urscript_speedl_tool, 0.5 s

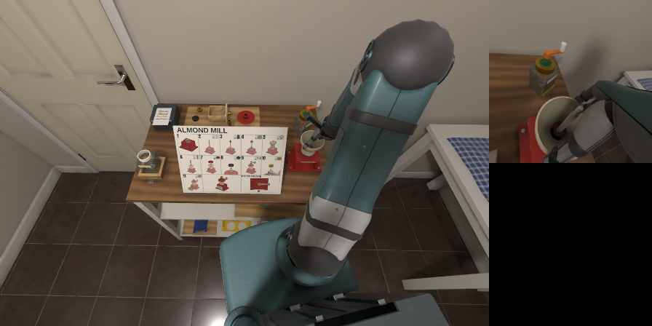R 282 694 535, -31 95 8, 71 18 68, 66, tips 16 -8 124, 15 101 125, 7 45 62. Base. Head -12 58. Camera 1703, 0 85 52, 100 0 0

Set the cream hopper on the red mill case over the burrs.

speedl(in_tool([0.000, 0.000, 0.000, 0.00, 0.00, 0.00]), a=5)
rq_move(71)
set_thumb([-0.002, -0.031, -0.006])
set_index([0.000, 0.024, -0.007])
set_middle([0.000, 0.000, 0.000])
set_base([0.000, 0.000, 0.000])
set_head([0.00, 0.00])
